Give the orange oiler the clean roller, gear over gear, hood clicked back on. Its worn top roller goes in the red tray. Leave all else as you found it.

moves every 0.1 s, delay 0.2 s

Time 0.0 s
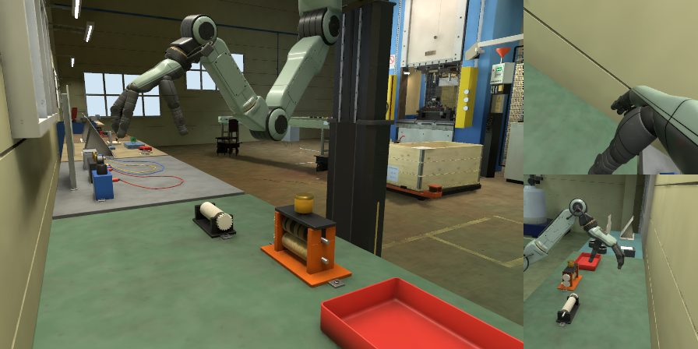C511 R436513449500600500410500456115t519487648i527625649m505626650r484626645e505512514

hold
B495500500
B483500500
B471500500
B466500500
B470500500
B483500500
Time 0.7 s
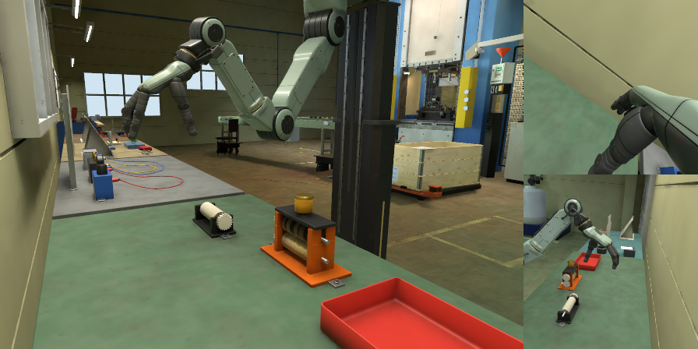C511 R446513454500600500410500456115t519487648i527625649m505626650r484626645e514512519

hold
hold
hold
hold
hold
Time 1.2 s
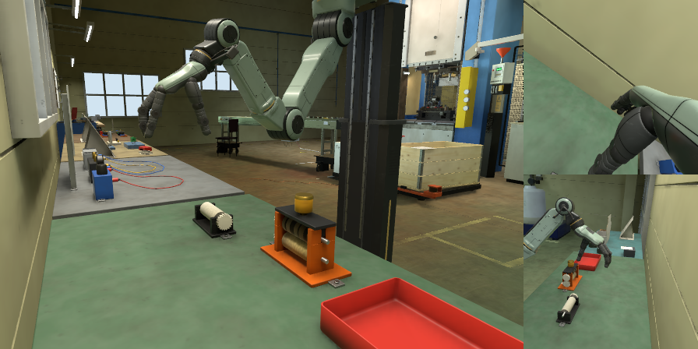C511 R449513456500600500410500456115t519487648i527625649m505626650r484626645e518512521

hold
hold
hold
hold
hold
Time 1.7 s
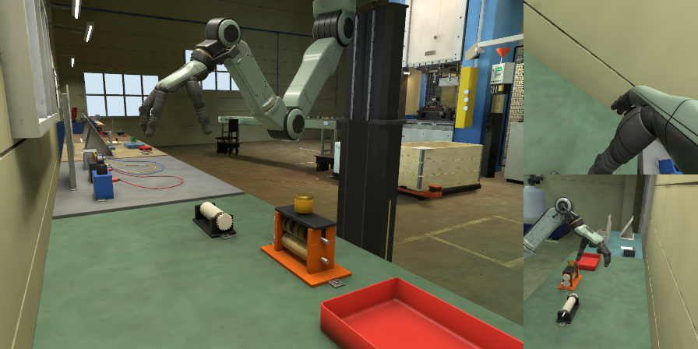C511 R449513456500600500410500456115t519487648i527625649m505626650r484626645e518512521

hold
Ri501500500m501500500r500488501
Ri502500500m502500500r500451492
Ri503500500m502500500r502430465
Rm502500500r503442438
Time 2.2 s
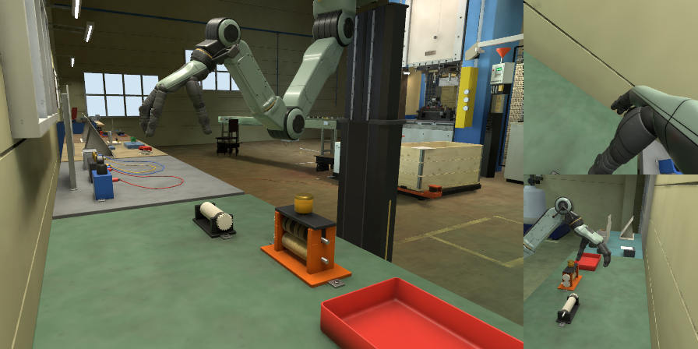C511 R450513456500600500410500456115t519487648i529625649m507626650r483590642e518512521

Rr503474446
hold
Rr500500492
Ri500499500
R503500499t500504501i500494501m500496500
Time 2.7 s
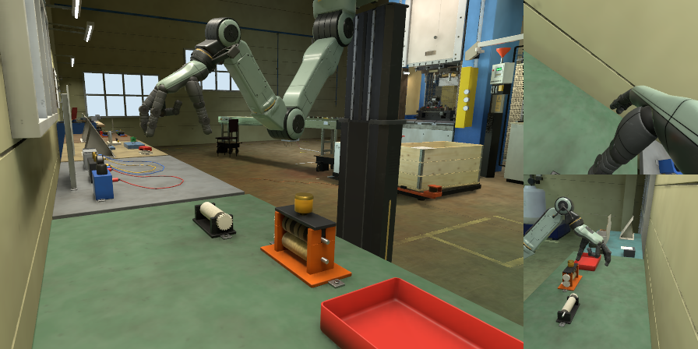C511 R450513456500600500410500456115t519487647i530625649m508626650r486548580e518512521

R507500497t500507501i500491501m500493500
R515500494t500509501i500489500m500490500
R523500490t500510500i500490500m500490500
R533500485500499500500t500510500i500490500m500489500
R542500480t500511500i500490500m500489500
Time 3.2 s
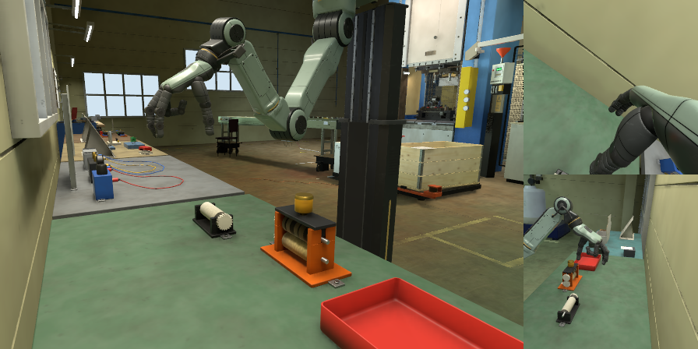C511 R458513452500600500410500456093t520499649i530610650m508613650r486548580e522513520

R548499478t500510500i500489500m500489500
R550500477t500511500i500490500m500490500
R551500477500499500500t500510500i500496500m500495500
R551501477t500503500i500497500m500495500
R551504477500498499500t500503500m500495500
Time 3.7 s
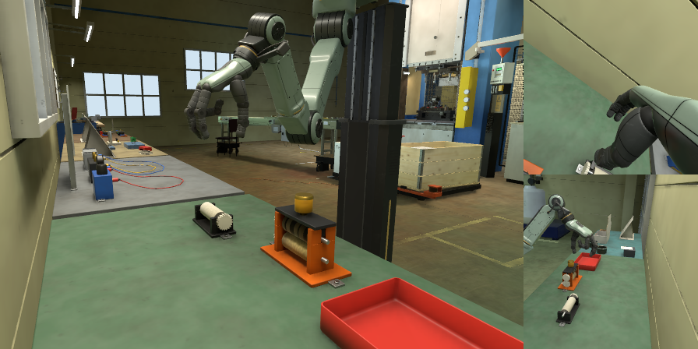C511 R482513441499600500411499455065t520514649i530596650m508599650r486548580e535515515

R551509476t500503500i500497500m500497500r500500499
R550516477t501517498i500491499m500493498r500500497
R548524479t500501500i501500500m500499500r500500499
R541529482500499500500r500500501
R533531485
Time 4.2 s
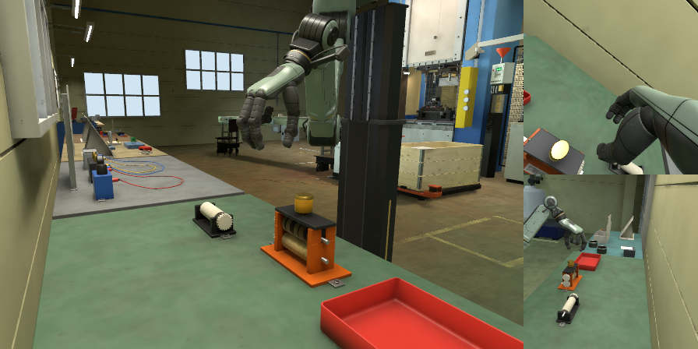C511 R513522428500600500412500453050t520523648i531592650m508593649r487548578e549517512

R523530490
R514527494500499499500
R506519497
R501512499
R500506500
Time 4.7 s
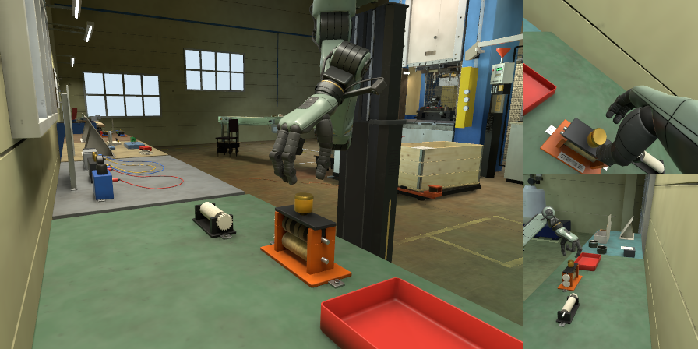C511 R522535424500600501412500452057t520518649i531595650m508594650r486548580e556520516

R500502500
hold
hold
Rt500501500i500499500
R499504501t500502500m500499500
R498509502t500508499i499496499m500496499r500500499
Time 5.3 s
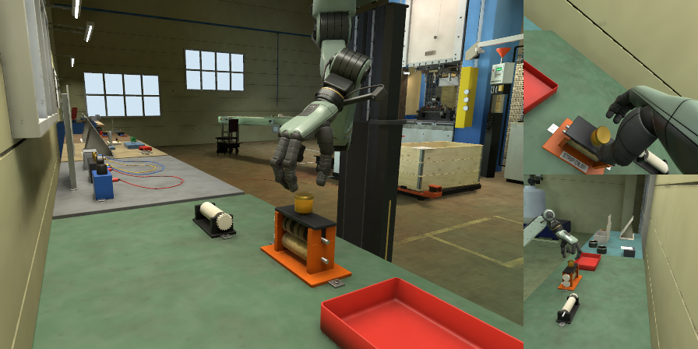C511 R522537423500600500412500452057t520518649i531594650m508594650r486548580e556521517

R499516501t500501500i500498500m500499500r500501500
R500521500t500505500i500497500m500498500r500500499
R500519500t501517497i499491499m500492498r500500498
R500512500t500502500i500498500m500497500r500500501
R500505501t500500501i500497501m500496501r500500501
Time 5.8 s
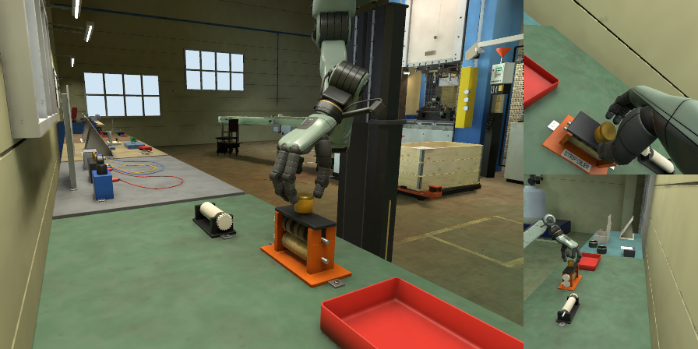C511 R522546424500600501412500452037t520530648i530586649m508587648r487548578e556523520

Rt499494501i501496500m500496501
Ri500491500m500491500
Rt500498500i500494500m500495500
Ri500501500m500499500
Rt501514498i499495498m500496498r500500498
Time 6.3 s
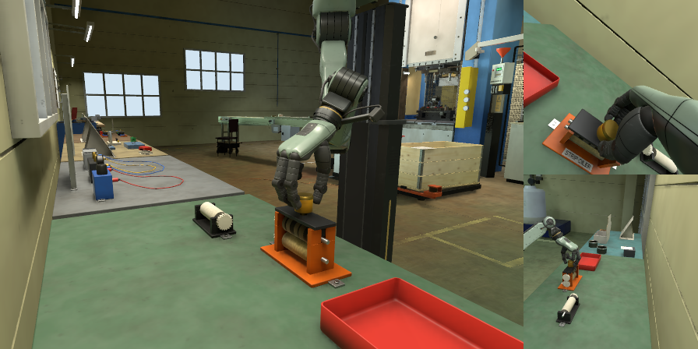C511 R521546424500600500412500452038t519525649i531581650m508581650r486549580e556523521

Rt502527493i498488496m500489495r500500496
Rt504539486i498481494m499482492
R500500500t504538485i498480493m499481492r500500496
R500499500t504538485i497478493m499480492r500500497
R500498500r500500497
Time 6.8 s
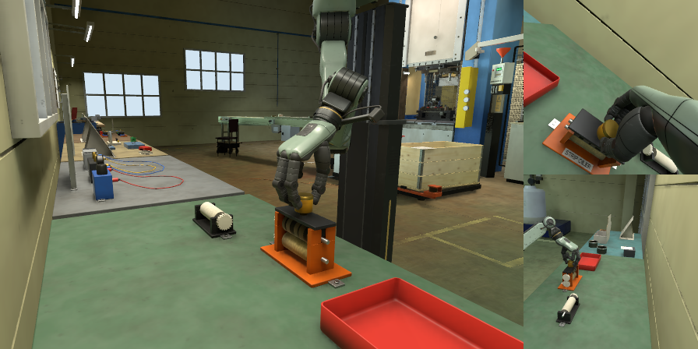C511 R522546424500600500412500452028t520533647i531580649m507580649r487549575e556523521

R500496500r500501497
R500495500r500501497
R500493500
R500491500r500501497
R500488500
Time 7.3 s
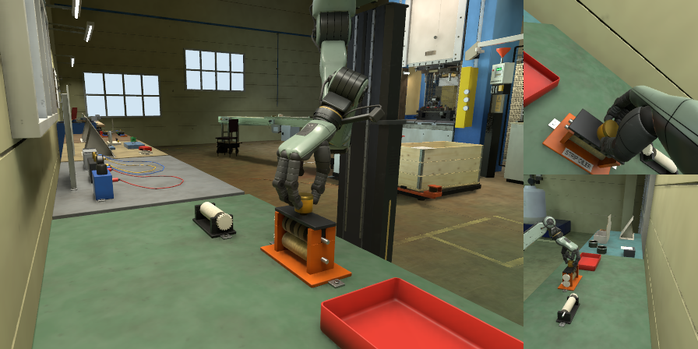C511 R522545424500600500412500452028t520532648i531580649m507579649r486550570e556523520

R500490501
R500488500i497481494r500501499
R499483499
R496482499i498486495m501479491r500501499
R489488495t500532487i498492497m501479491
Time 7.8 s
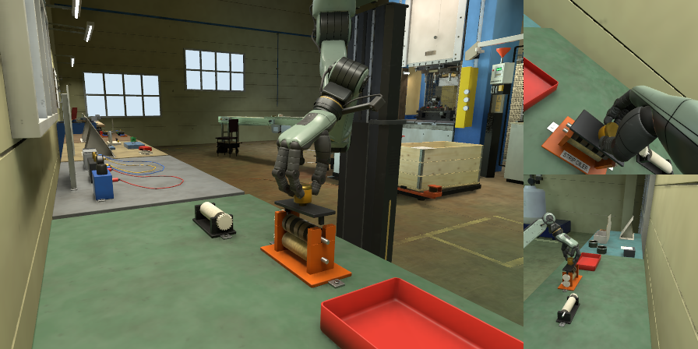C511 R521539423500600500412500452023t522534647i530572648m506581649r486551568e556521518

R481494490t498524492i499497499m500482493
R471501483t498527491i499496499m499480492
R463508479t499531488i499493497m499478490
R461516479t500535486i498491497m500475489
R464522481
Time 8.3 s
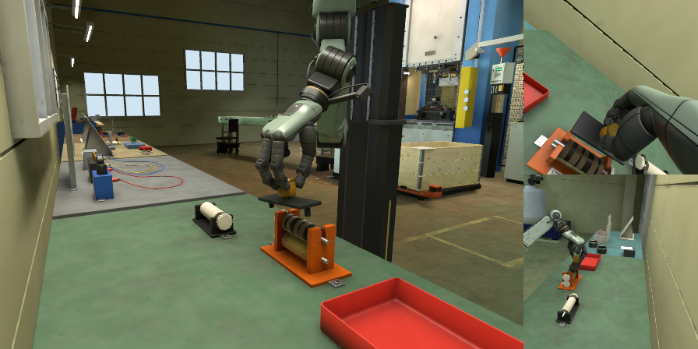C511 R509538416500600501412501452022t522536647i530571648m507582650r486552567e549516511

R472528485
R481533490
R491534495
R497533499
R500530501
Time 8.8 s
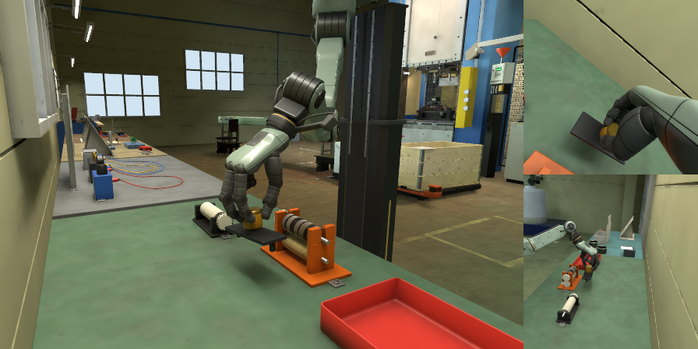C511 R495554409501600501412501452022t521536647i530571648m508582650r486552567e544513508

R501525501
R501517500t499534486i499492497
R501510500
R501506501
R500504501
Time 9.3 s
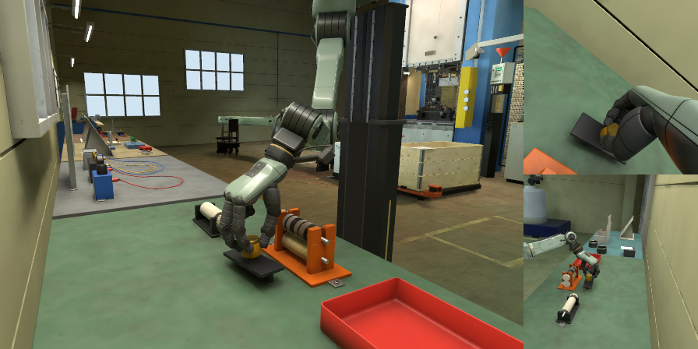C511 R495566409500600500412500452022t521536647i530571648m508582650r486552567e544514509

R500503501
hold
hold
R500500500500500500500
hold
Ri499494498m499474488
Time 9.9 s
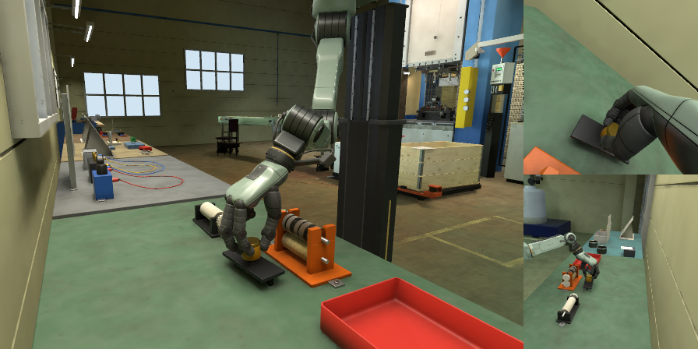C511 R495566409500600501412500452022t520536647i530571648m508582650r486552567e544514509

hold
R500499500500500500500
hold
hold
hold
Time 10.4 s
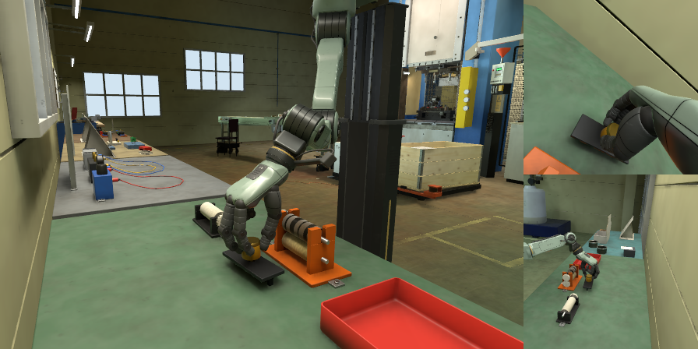C511 R495566409499600501412500452022t520536647i530571648m507582650r486552567e544514509

R500500500t499530489m500476489
Rt499514496i499498499m500489496
Rt500500499i500501500m499500500
Rt500499500m499500500
Ri500501500m501500500
Ri500501500m501500500
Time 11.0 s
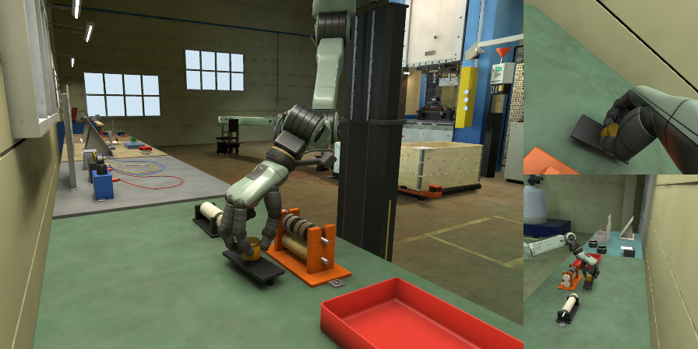C511 R496566409499600501412500452025t520533647i530572648m507584650r486552567e544514509

Rt500499500i500502500m500502500
Rt500495500i500508501m500505500r500499502
Rt499489500i500516501m500510499r500498506
Rt499491501m501506500r500497508
Rt500495501i500508501m501502500r500498508
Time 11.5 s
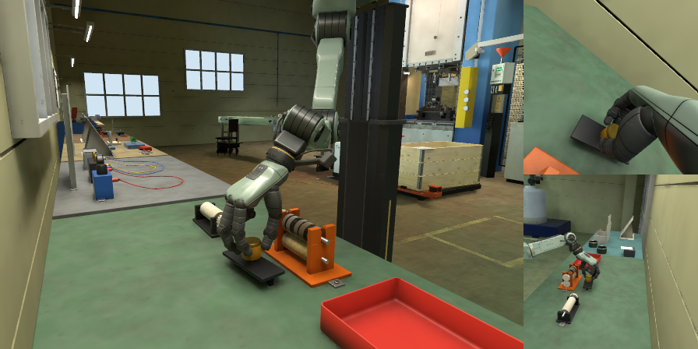C511 R495566409499600501412500452043t520525648i530584649m507592650r486550571e544514509

Rt500499501m500498500r500499506
Rt500499500i500502501m500498500r500500504
R500497501t500496500i500505500m500502500
R499492501499500499500m500503500
R499482501m500503500
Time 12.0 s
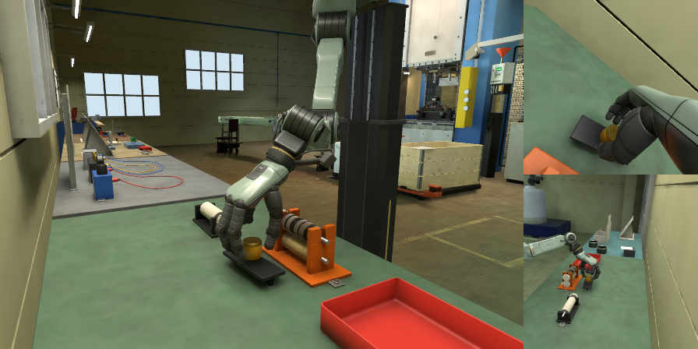C511 R495565409499600501412500452051t519521649i530591650m508591650r486548579e544514509

R500470501
R505466502t500499500
R511469506499500499500
R520479512498500499500
R529490517498500499500
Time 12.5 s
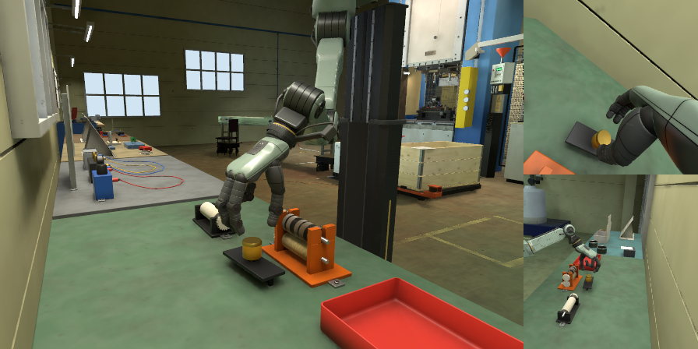C511 R499550411501600498412500452057t519518649i530594650m508594650r486548579e545515510

R537497521498500498500
R541500523498500498500
R536503520499500498500
R527505515499500498500
R517512510499500499500
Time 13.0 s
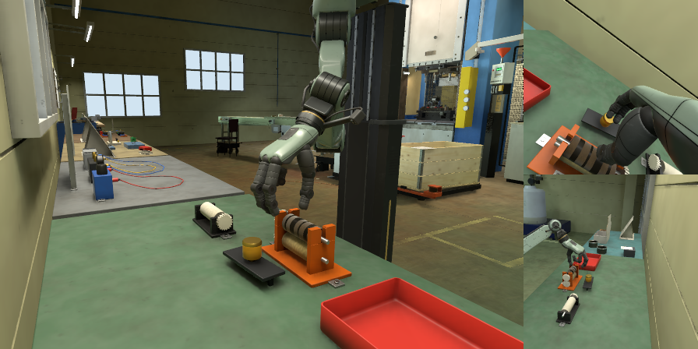C511 R516548421503600494412499452057t519518649i530594650m508594650r486548579e553523522

R508519505499500499500
R503523501
R501524500t500501500m500499500
R500520501t500505500i500496500m500496500
R500513500t500508500i500493500m500492500
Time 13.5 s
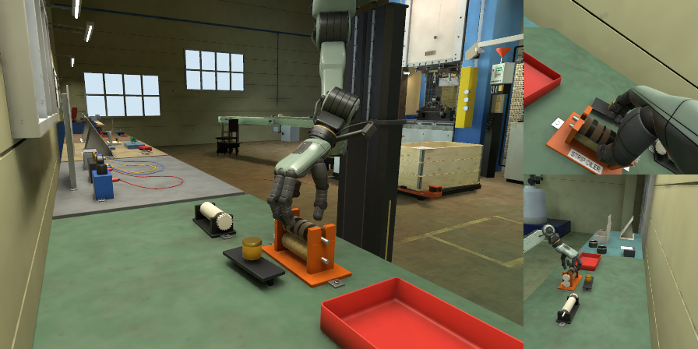C511 R521560424504600493412500452056t519519649i530594650m508594650r486548579e556527528

R500506500t500510500i500490500m500490500
Rt500511500i500489500m500489500
Rt500504500i500496500m500495500
Rt500501500m500499500
Rt502518495i499492498m500492496r500500498
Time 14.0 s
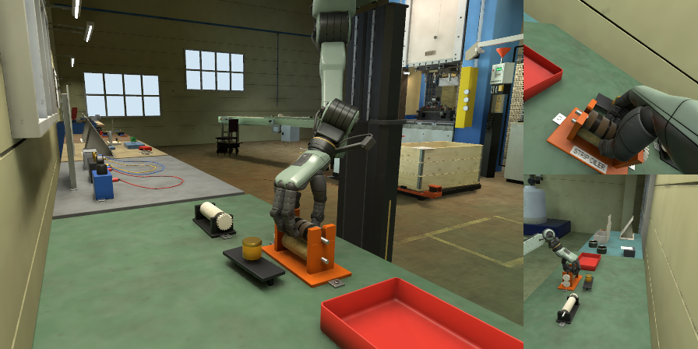C511 R521562424504600492412500452036t519528649i531583650m508583650r486548579e556527529

Rt503534489i498484496m499484494r500500496
Rt505542483i498479493m499479491
R500495500t504540484r500500497
R499488500t505541484i498478493m499478491r500500497
R499477500r500500497
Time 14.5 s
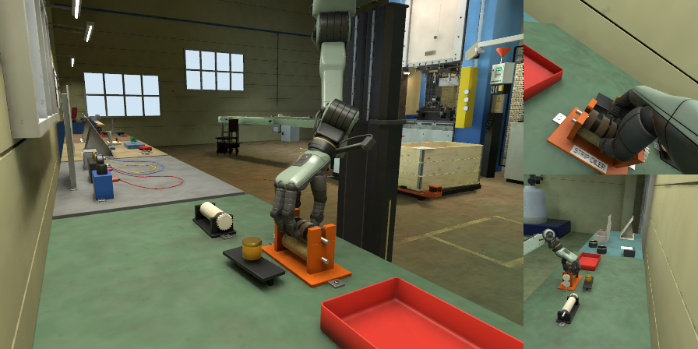C511 R521562424504600492412500452033t520531648i531583649m508582650r487548575e556527529

R500466499r500501497
R501459496r500501497
R504456492500499500500
R508461483500497501500r500501497
R513471472500495502500
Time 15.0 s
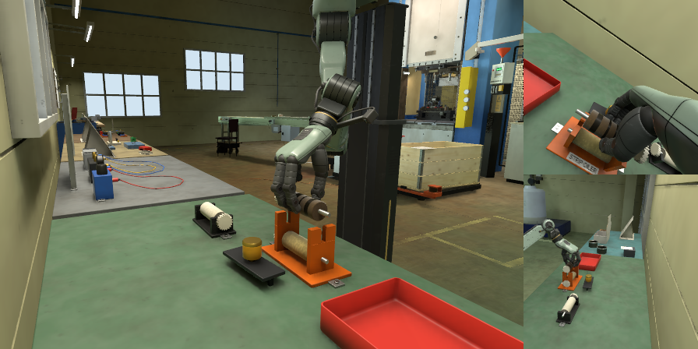C511 R522543422504600492413499451033t520530648i531582649m508582649r486550570e555524522

R519483461499493503500
R523493452498491503500r500502499
R526498446497490503500
R527499445497490503500
R526499446496490503500
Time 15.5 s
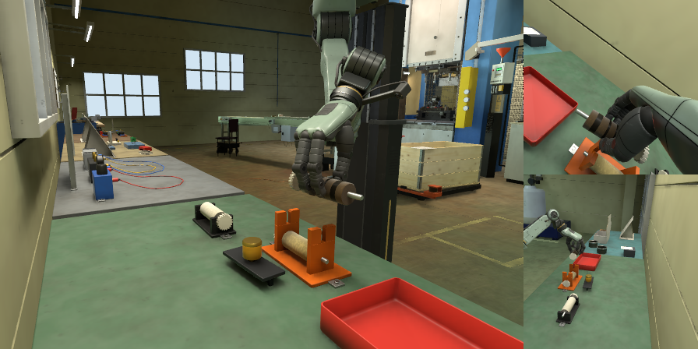C511 R534535396500600490422494438033t520530648i531582649m508582649r486552568e558514506

R526499446496490502500
R524499450496491502500
R521499457496492502500
R519499461496493502500
R517498466496494501500
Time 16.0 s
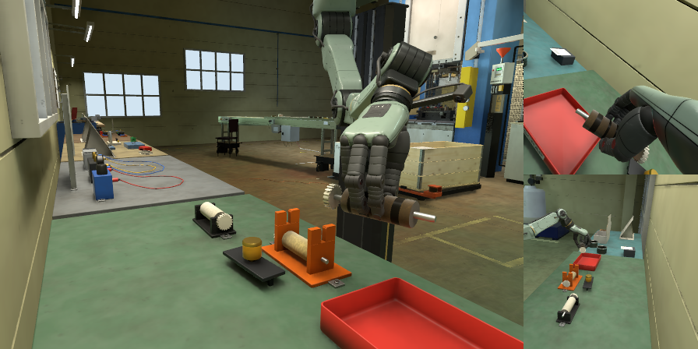C511 R546535371497599486433488427033t520530648i531582649m508582649r486552568e563497489

R515498470496494501500
R511499475497495501500
R508499482498497501500
R505500490498498500500
R502500496
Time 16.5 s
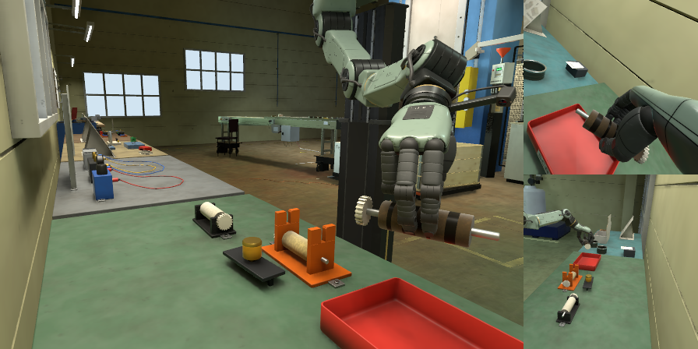C511 R553535356496598482440484422033t520530648i531582649m508582649r486552568e566479478

hold
hold
hold
R500500500
R500504500e500505500
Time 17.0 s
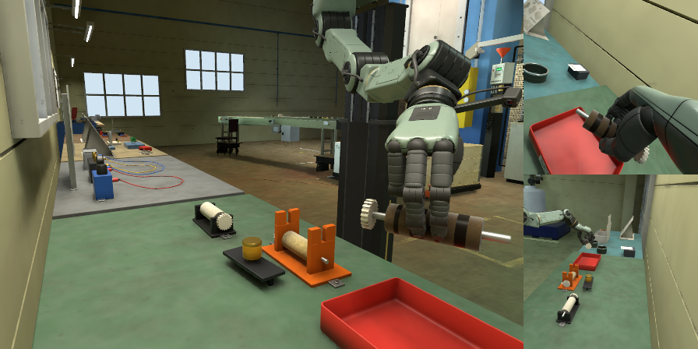C511 R554535354497598481441483421033t520530648i531582649m508582649r486552568e566478478

R500510501e500512500
R500517501e500517500
R500522500e500518499
R500523500e500518499
R500520500e500518499
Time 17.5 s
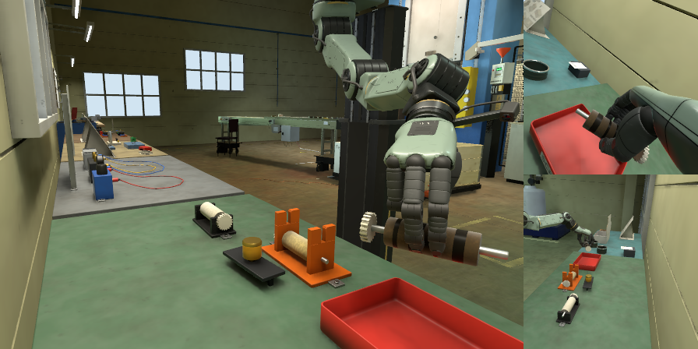C511 R554545354497598481441483421033t520530648i531582649m508582649r486552568e566485478

R500518500e500519500
R500518501e500521500
R500519501e500520500
R500518500e500519500
R500518500e500520500
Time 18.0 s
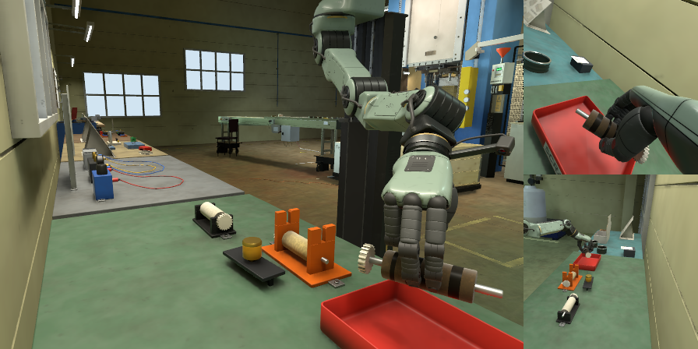C511 R554556354497598481441483421033t520530648i531582649m508582649r486552568e566495478

R500518501e500520500
R500517501e500519500
R500516500t504541484e500518500
R500518500e500519500
R500519500e500519500
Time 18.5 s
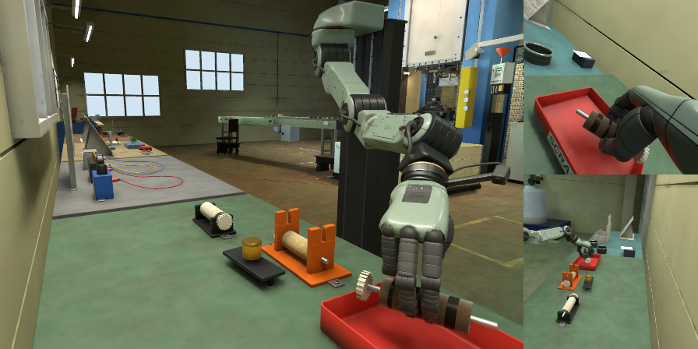C511 R554565354497598481441483421033t520530648i531582649m508582649r486552568e566506478

R500519500e500520500
R500516500e500521500
R500512501e500522501
R500507501e500513501
Re500503500
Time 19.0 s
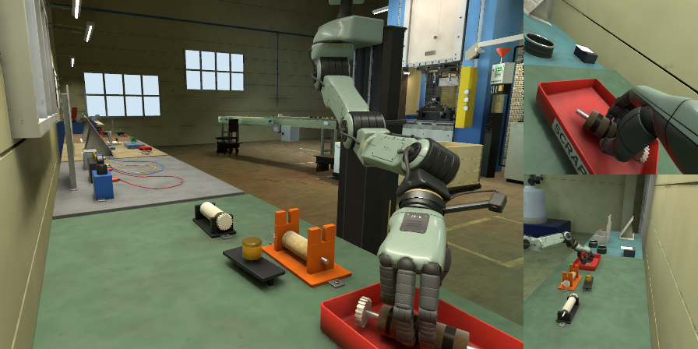C511 R554575354497598481441483421033t520530648i531582649m508582649r486552568e566517478

hold
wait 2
Rt501522494i499489497m500489496
Rt499500500i500499500m500499500
Rt500499500i500501500m500501500
hold
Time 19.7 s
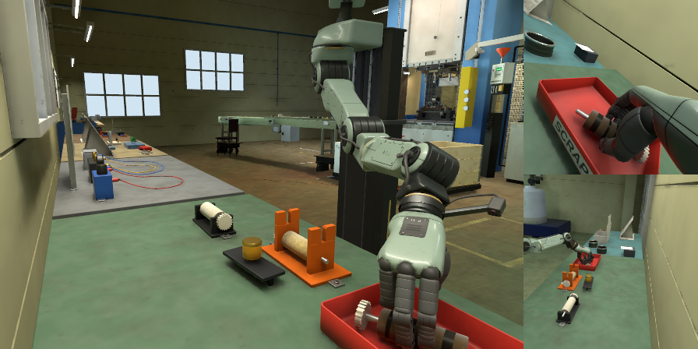C511 R554575354497598481441483421034t520530648i531582650m508582650r486552568e566518478

Rt500501500i500501500m500501500
Rt500500499i500501500m500501500
Rt500496500i500505500m500505500r500500501
Rt500493500i500507500m500507500r500498505
Rt500495500m500504500r500499506
